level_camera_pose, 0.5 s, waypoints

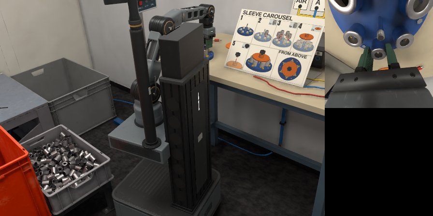R 192 631 1764, 0 100 0, -46 0 89, 33. Base. Camera 1543, -5 50 87, 100 9 0
R548658691500600500454500589033 B500500500

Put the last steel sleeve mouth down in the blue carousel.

R548660691500600500454500589048
